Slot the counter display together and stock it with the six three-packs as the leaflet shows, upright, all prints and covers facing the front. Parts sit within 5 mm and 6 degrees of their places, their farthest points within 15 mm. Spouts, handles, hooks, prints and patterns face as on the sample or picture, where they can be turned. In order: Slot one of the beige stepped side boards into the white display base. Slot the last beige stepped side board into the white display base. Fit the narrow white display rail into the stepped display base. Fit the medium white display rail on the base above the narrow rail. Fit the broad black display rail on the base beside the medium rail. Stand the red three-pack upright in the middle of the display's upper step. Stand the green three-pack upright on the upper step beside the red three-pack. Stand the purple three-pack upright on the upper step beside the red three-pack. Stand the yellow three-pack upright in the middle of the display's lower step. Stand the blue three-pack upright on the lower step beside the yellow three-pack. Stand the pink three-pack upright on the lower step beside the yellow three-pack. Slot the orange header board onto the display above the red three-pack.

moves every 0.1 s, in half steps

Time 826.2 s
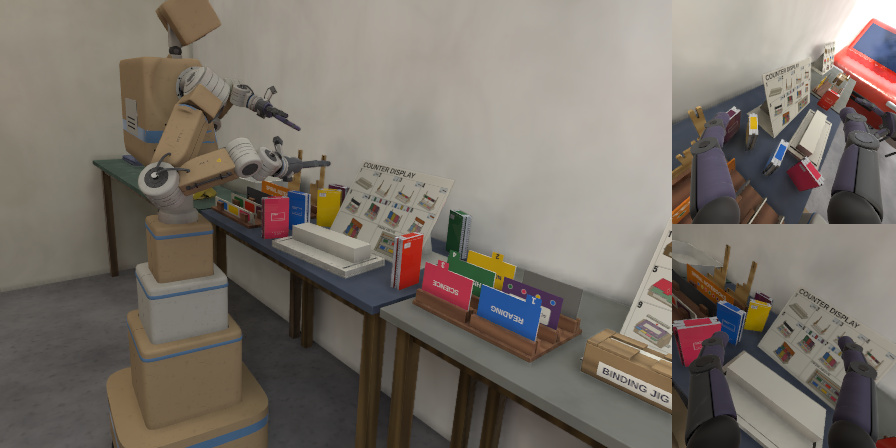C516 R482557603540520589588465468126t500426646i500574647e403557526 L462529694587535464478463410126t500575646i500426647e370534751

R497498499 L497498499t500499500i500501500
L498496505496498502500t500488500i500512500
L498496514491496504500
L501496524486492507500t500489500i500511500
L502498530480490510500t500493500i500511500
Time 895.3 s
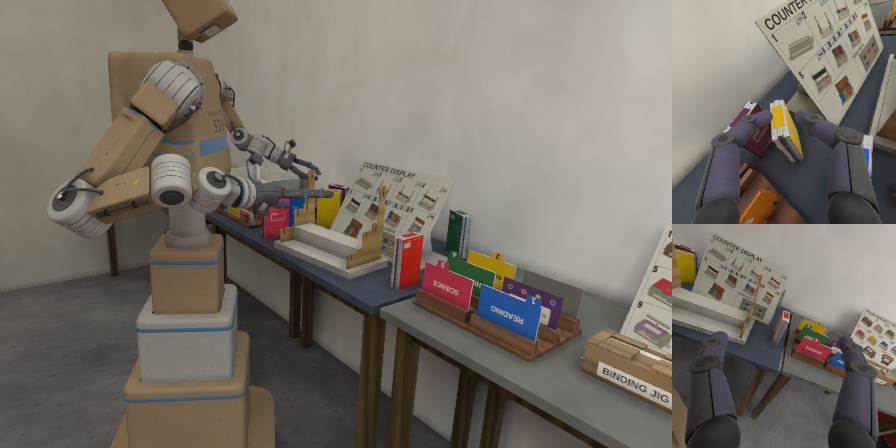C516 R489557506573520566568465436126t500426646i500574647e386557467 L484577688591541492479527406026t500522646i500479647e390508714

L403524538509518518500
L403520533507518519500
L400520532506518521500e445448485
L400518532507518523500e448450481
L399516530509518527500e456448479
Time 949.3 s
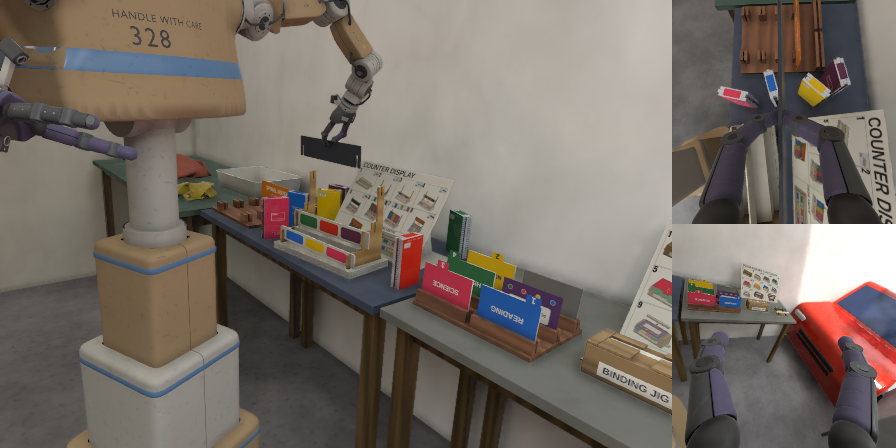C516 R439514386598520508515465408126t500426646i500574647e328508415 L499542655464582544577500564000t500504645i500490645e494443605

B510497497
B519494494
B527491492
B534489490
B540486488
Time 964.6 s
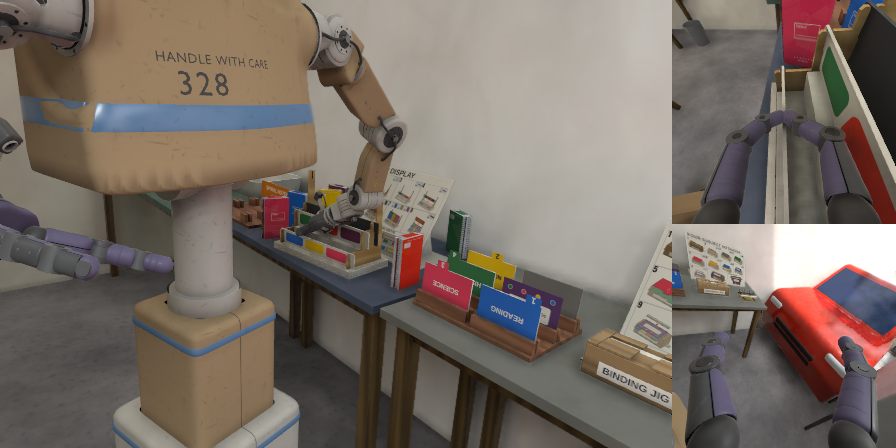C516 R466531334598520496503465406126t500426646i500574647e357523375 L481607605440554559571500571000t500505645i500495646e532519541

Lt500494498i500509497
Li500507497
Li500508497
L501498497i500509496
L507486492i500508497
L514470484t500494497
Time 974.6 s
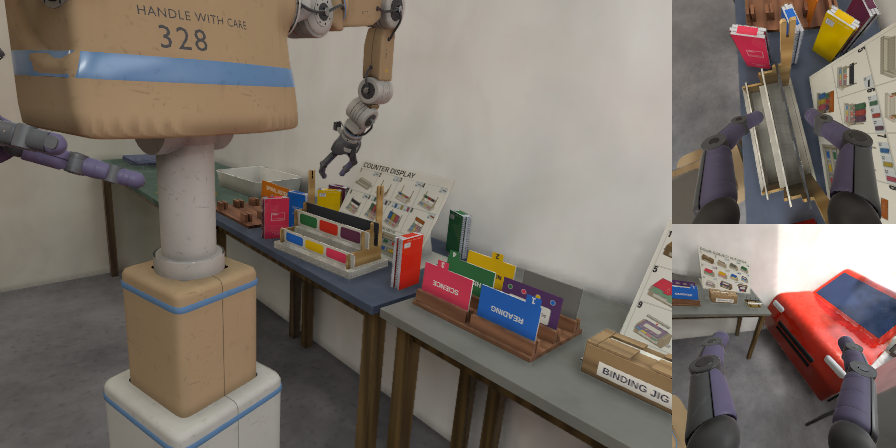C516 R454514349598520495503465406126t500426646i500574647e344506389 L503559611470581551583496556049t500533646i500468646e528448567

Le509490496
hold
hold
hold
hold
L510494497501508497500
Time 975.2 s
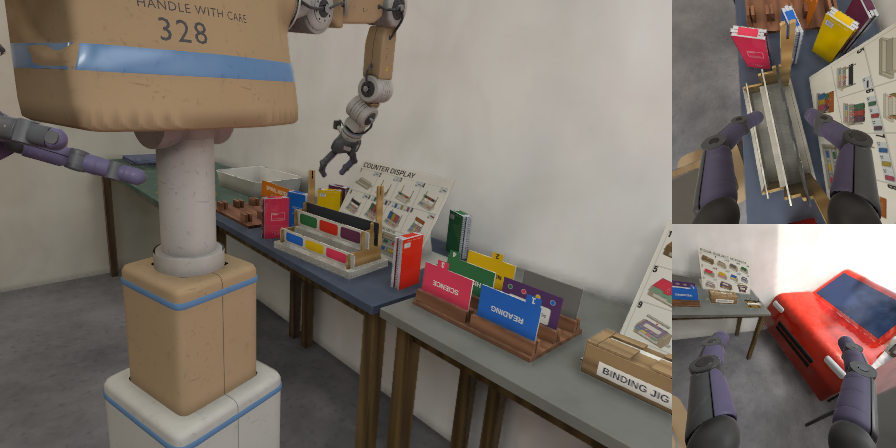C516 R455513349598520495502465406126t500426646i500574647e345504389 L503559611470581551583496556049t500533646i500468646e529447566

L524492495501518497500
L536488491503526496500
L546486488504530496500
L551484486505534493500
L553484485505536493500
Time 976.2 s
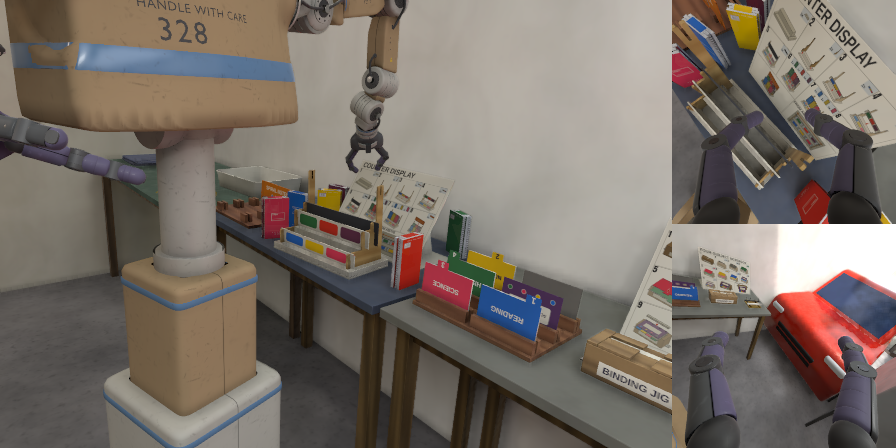C516 R455513349598520495502465406126t500426646i500574647e345504389 L529553604510577563599485502049t500533646i500468646e530442565

L555486470511536495500
L555490466511536495500
L555492462511534495500
L553498453511536495500
L549504446510536497500
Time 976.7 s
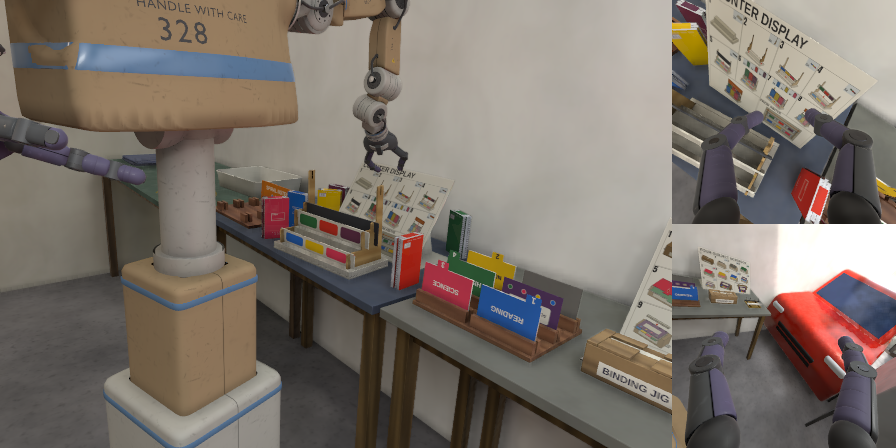C516 R455513349598520495502465406126t500426646i500574647e345504389 L545551595534570563593483469049t500533646i500468646e531444565

L541518435510536497500
L532532426511534499500
L518546420509530500500
L508554418507526501500
L497544436505518502500
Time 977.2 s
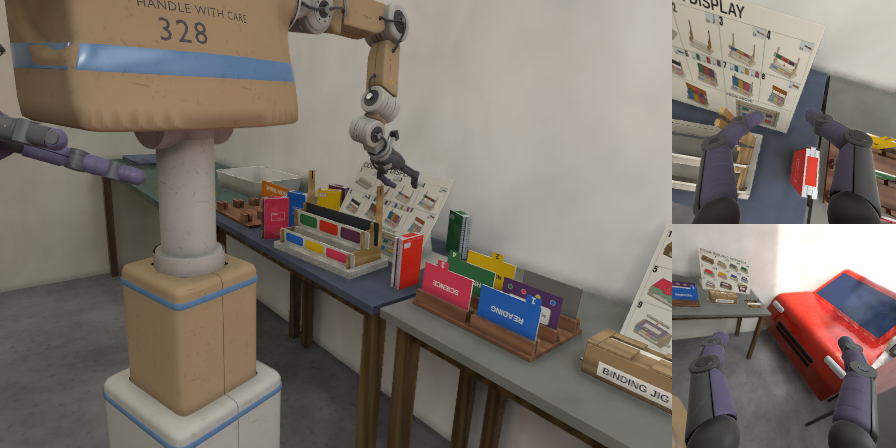C516 R455513349598520495503465406126t500426646i500574647e345504389 L553561576551565557581487442049t500533646i500468646e531461566

L494530456505512502500
L492522466504508500500
L494522465503508501500e505536488
L493524463503508501500
L493534445504510500500
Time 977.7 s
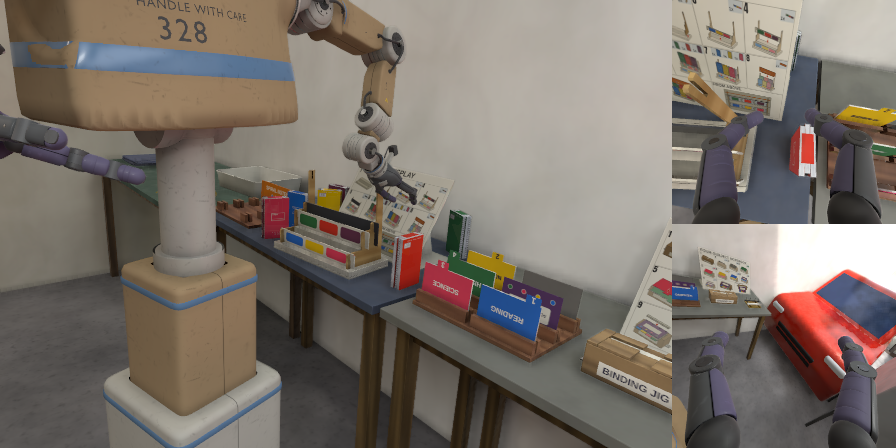C516 R455513349598520495503465406126t500426646i500574647e345504389 L551569566555563554575490435049t500533646i500468646e531473564

L480548429508512503500
L471548420513512503500
L468542418512512501500
L472530431511508499500
L478518446509506500500
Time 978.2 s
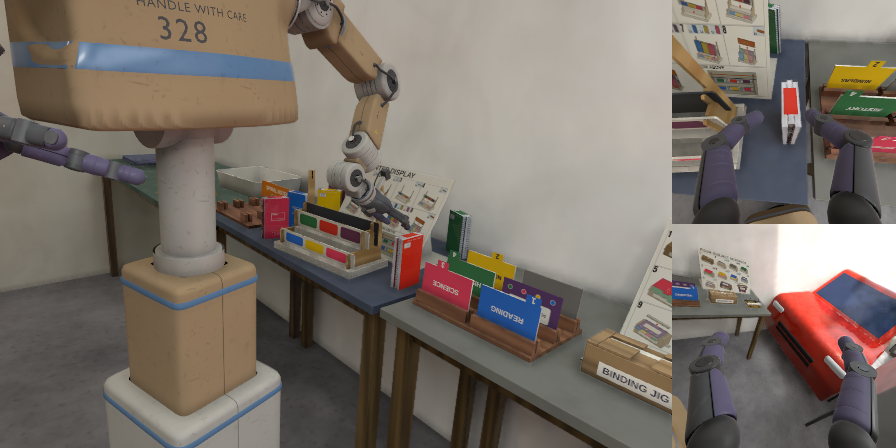C516 R455513349598520495502465406126t500426646i500574647e345504389 L545580547559559555569498428049t500533646i500468646e528495556

L485508470
L495502489502500499500
hold
hold
hold
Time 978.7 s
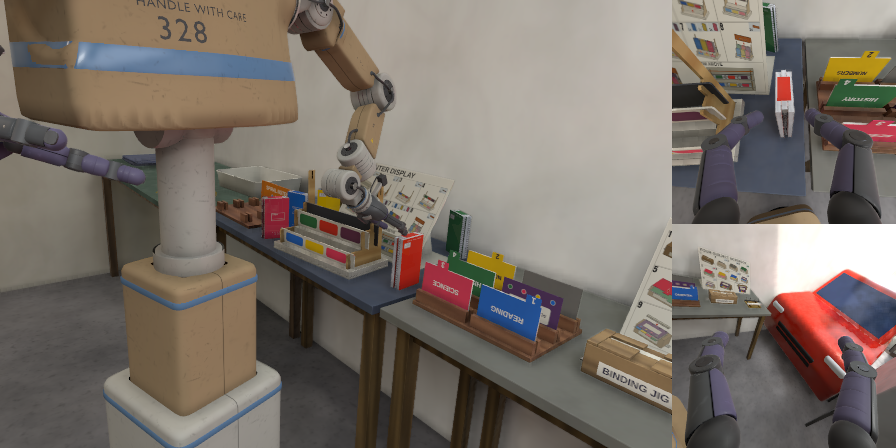C516 R455514349598520495502465406126t500426646i500574647e345504389 L544582543560557556568500427049t500533646i500468646e526500553

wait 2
L499498503
L500498504
hold
L500498500
hold
L500498500
L509506509
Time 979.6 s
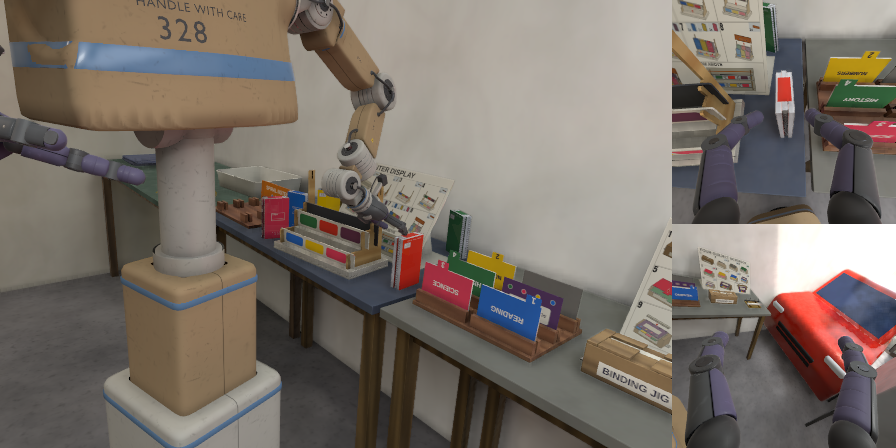C516 R455514349598520495502465406126t500426646i500574647e345504389 L544582543560557556568500427049t500533646i500468646e526500553

L521518519
L529526526
L532530529
L533530530
L530526528
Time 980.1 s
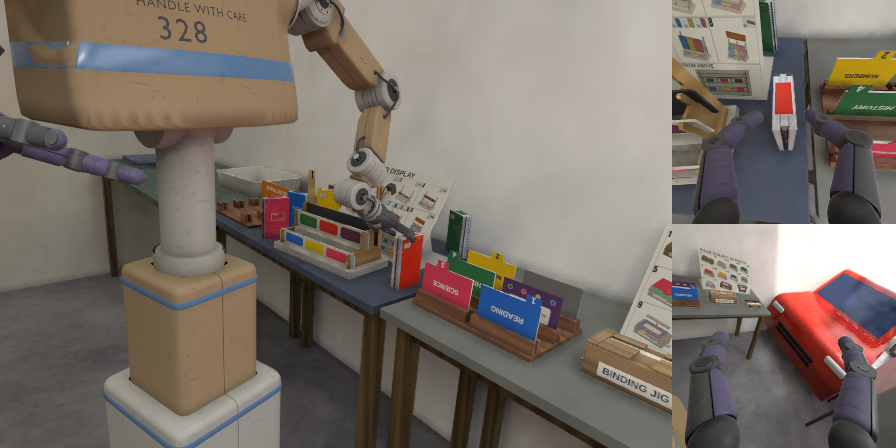C516 R455514349598520495503465406126t500426646i500574647e345504389 L551589550560557556568500427049t500533646i500468646e529499551

L526522525
L524520521
L515512513
L504504504
hold
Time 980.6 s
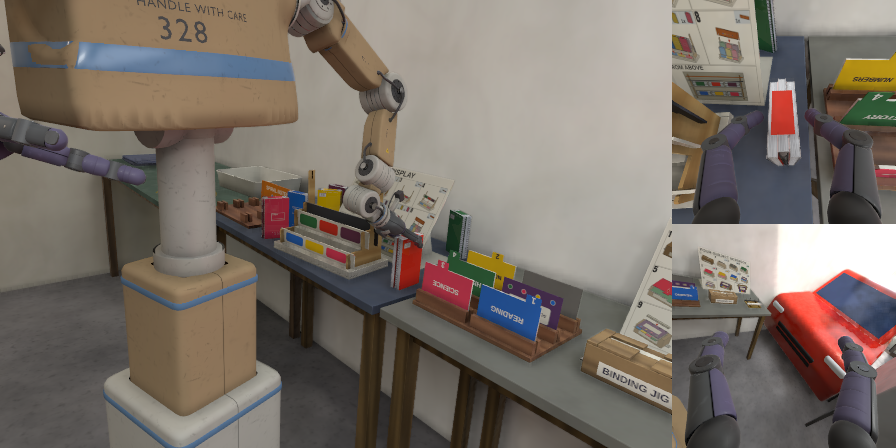C516 R455514349598520495503465406126t500426646i500574647e345504389 L556594554560557556568500427049t500533646i500468646e531499548

Lt500496500i500503500
Lt500495500i500505500
Lt500495500
Lt500495500i500505500
Lt500495500i500505500
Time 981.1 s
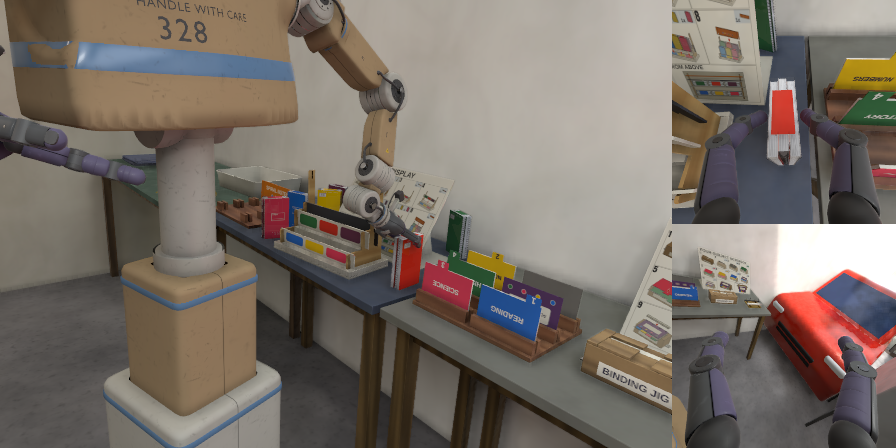C516 R455514349598520495502465406126t500426646i500574647e345504389 L556594554560557556568500427037t500527646i500473646e531499548

Lt500495500i500505500
Lt500495500i500505500
Lt500495500i500505500
Lt500495500i500505500
Lt500490496i500515495
Lt500477489i500533484
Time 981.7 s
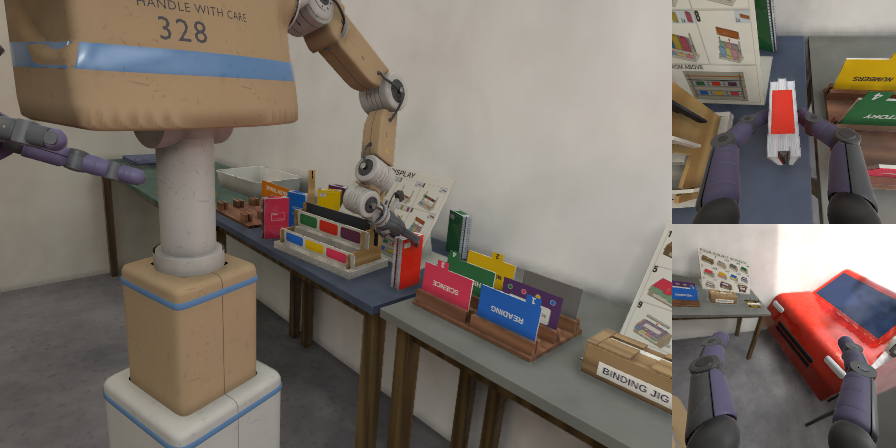C516 R455514349598520495502465406126t500426646i500574647e345504389 L556594554560557556568500427026t500521646i500478647e531499548

Lt500467481i500546470
Li500546471
Lt500468482i500547470
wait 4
L497496499
hold
hold
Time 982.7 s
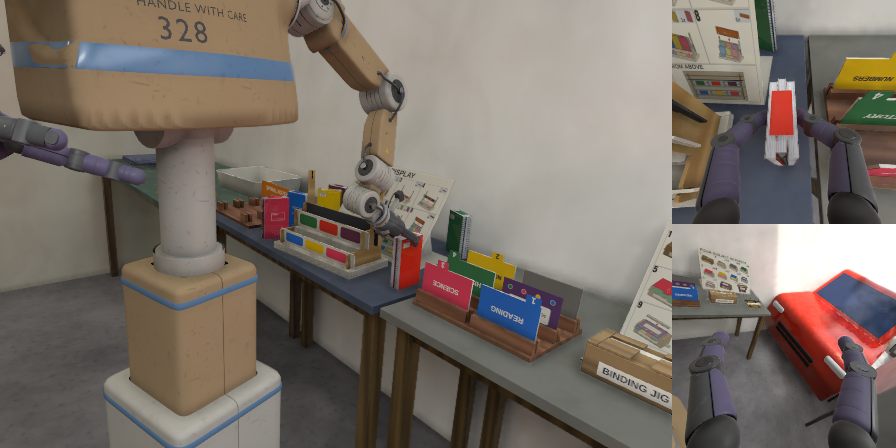C516 R455513349598520495503465406126t500426646i500574647e345504389 L556594554560557556568500427024t500519645i500479646e531499548

L498484501
L497472499
L498466501
L498468501
L498480501
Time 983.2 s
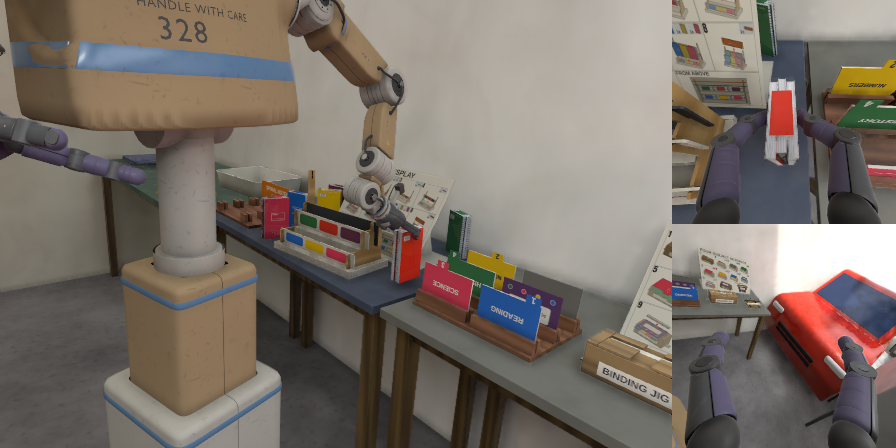C516 R455513349598520495503465406126t500426646i500574647e345504389 L556588554560558556568500427024t500519645i500479646e531496552

hold
hold
hold
L499478516
L499456534497498499500
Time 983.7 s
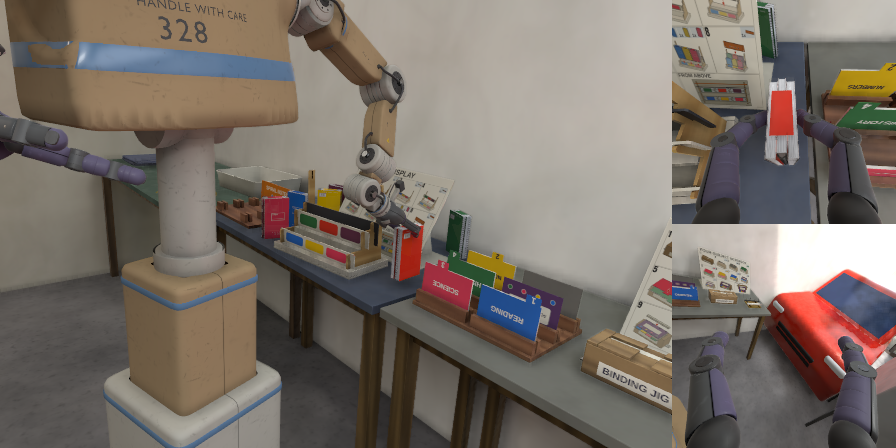C516 R455514349598520495503465406126t500426646i500574647e345504389 L556586555560557556568500427024t500519645i500479646e531494553

L500436554497496499500
L500424563497494499500
L501416569497492499500
L501412569497490499500
L500410572497486499500
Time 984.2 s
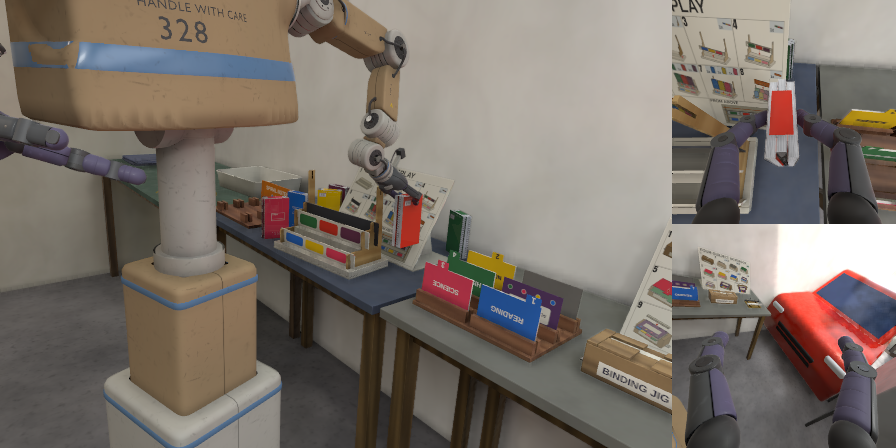C516 R455513349598520495502465406126t500426646i500574647e345504389 L557567572557559558573497431024t500519645i500478646e532471564

L501412569497486499500e485406523
L500410572499484498500e486408516
Re499500498 L498410572501480497500e480412510
L496412576500476496500
L492420578500474496500
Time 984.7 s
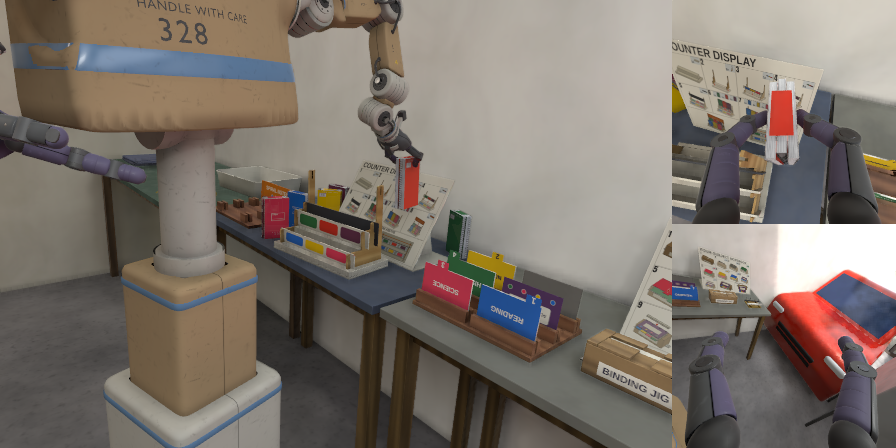C516 R455513349598520495503465406126t500426646i500574647e345504389 L556544591548559565583495444024t500519645i500478646e527446568

L486432583503470496500
L476444586503466496500
L463466583500462500500
L452486578499460503500
L442502567500460504500
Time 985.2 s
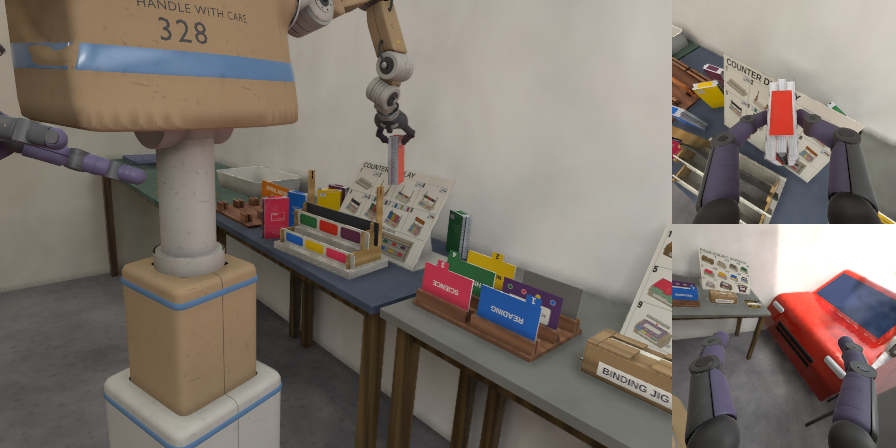C516 R455513349598520495502465406126t500426646i500574647e345504389 L548533613526559577596494473024t500519645i500478646e522436568

L436514556498462505500t500469484
L434522547498462505500
L434526538498462505500
L434528529497460504500
L434530524498460501500
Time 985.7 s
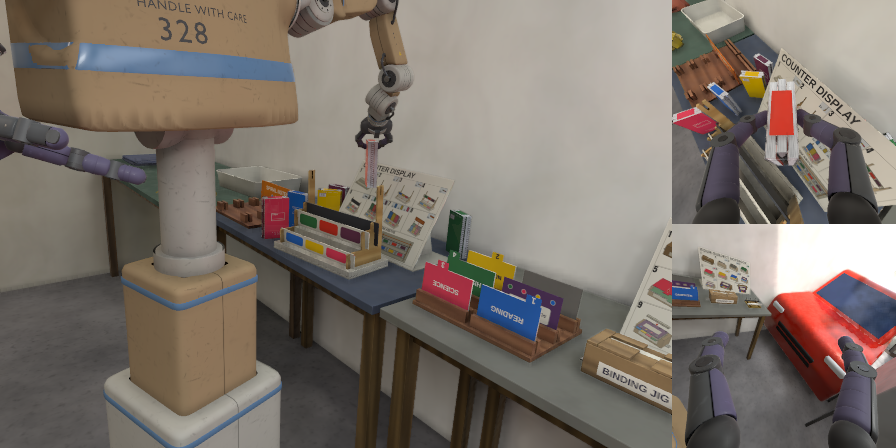C516 R455513349598520495503465406126t500426646i500574647e345504389 L531540625495561579600498508024t500519645i500479646e524443569

L436530514498462501500
L438528506498462501500
L442528496498460501500
L445526485501462502500
L452524470501462502500
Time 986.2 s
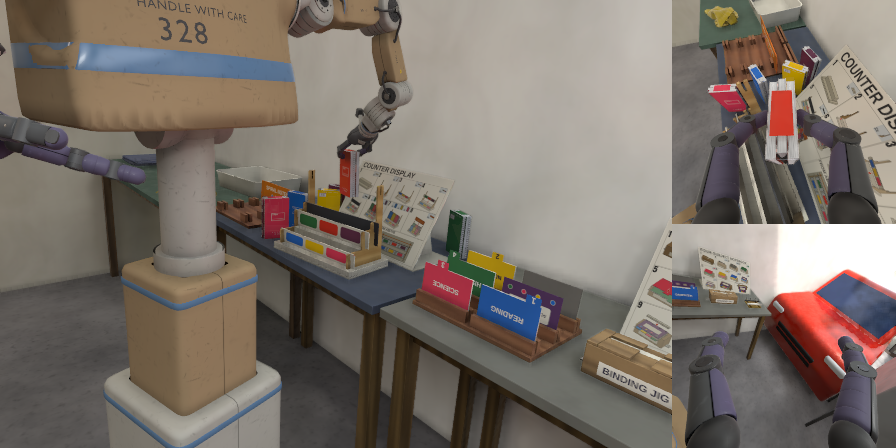C516 R455513349598520495503465406126t500426646i500574647e345504389 L514549627468562572591498542024t500519645i500479646e527453569

L459522458501462502500
L468520440502462504500
L478518428504464507500
L488512432504472507500
L495506445504480507500
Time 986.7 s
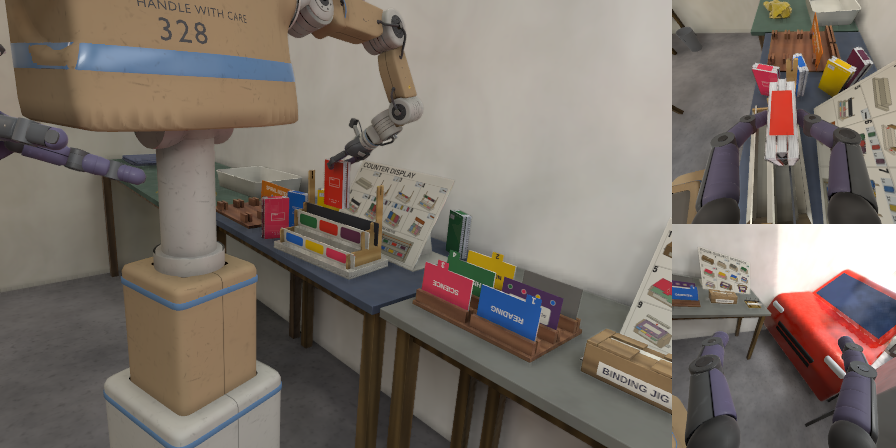C516 R455513349598520495503465406126t500426646i500574647e345504389 L506555611444559559573500569024t500519645i500479646e530463566

L497500468
hold
hold
hold
hold
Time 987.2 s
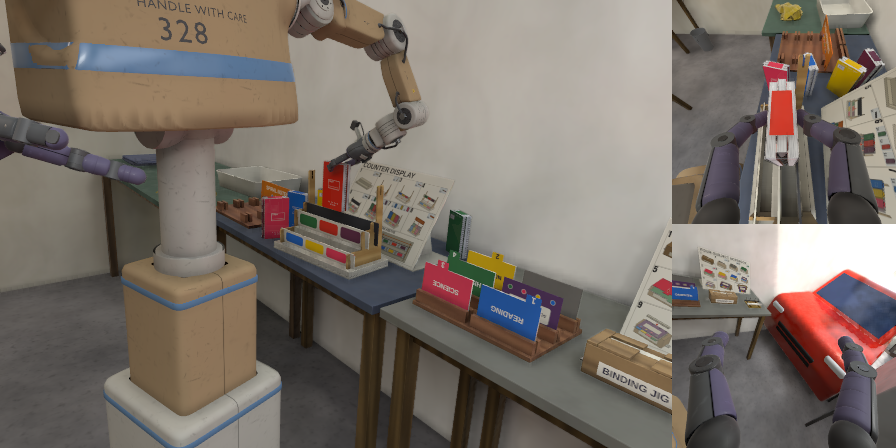C516 R455513349598520495503465406126t500426646i500574647e345504389 L506555608441557557570501572024t500519645i500479646e531465566

hold
L499498498
L497500499
L496502500499498498500
L496502500
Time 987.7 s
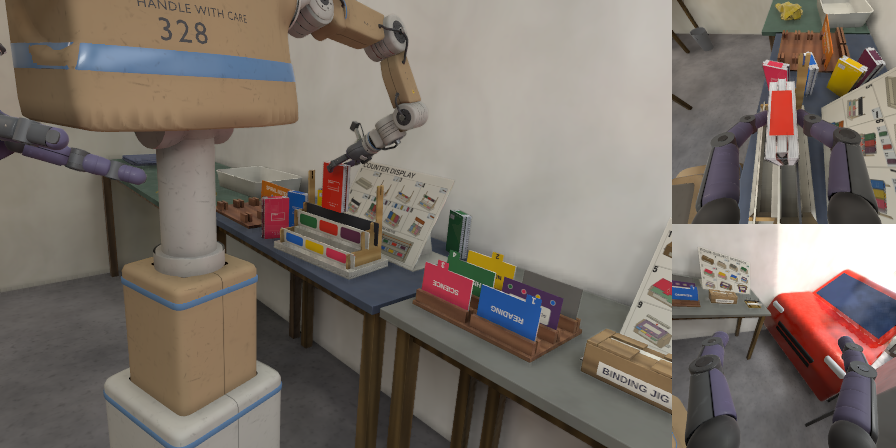C516 R455513349598520495502465406126t500426646i500574647e345504389 L506556608441557557569501572024t500519645i500479646e531466565

L497504499
L499506498i500547469
L499506498
L498504496
L498504496
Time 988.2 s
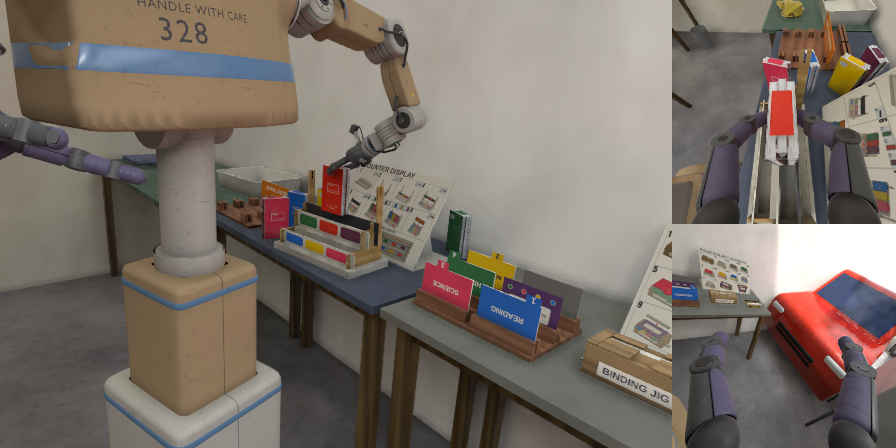C516 R455513349598520495503465406126t500426646i500574647e345504389 L505558608441558556569501572024t500519645i500479646e532468565

L497504499
L497506499
L500506500
L502506499
L502504499
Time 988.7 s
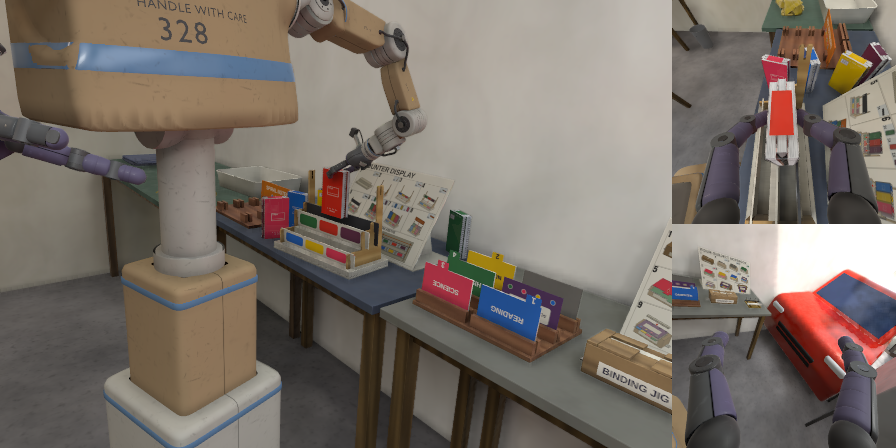C516 R455513349598520495503465406126t500426646i500574647e345504389 L506561608441558556569501572024t500519645i500479646e532470564

L501504502
L501504502
L500506500
L499506498
L499506498
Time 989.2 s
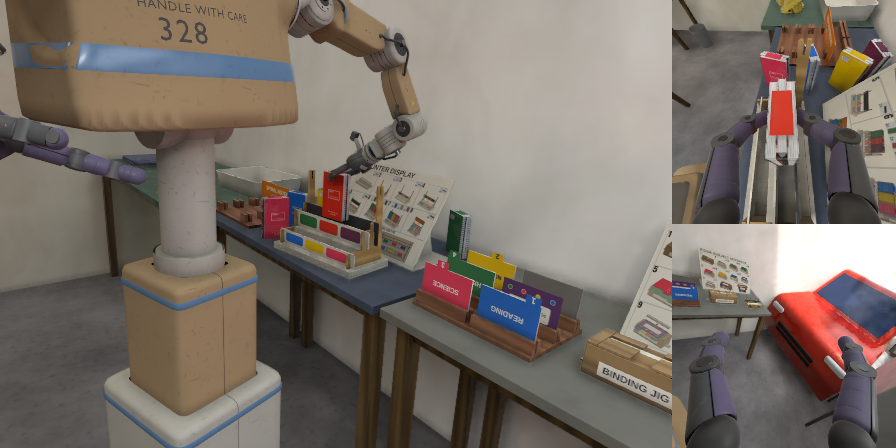C516 R455513349598520495503465406126t500426646i500574647e345504389 L506563609441558556569501572024t500519645i500479646e532473563

L499506498
L499508498
L497508499
L496508497
L499506498
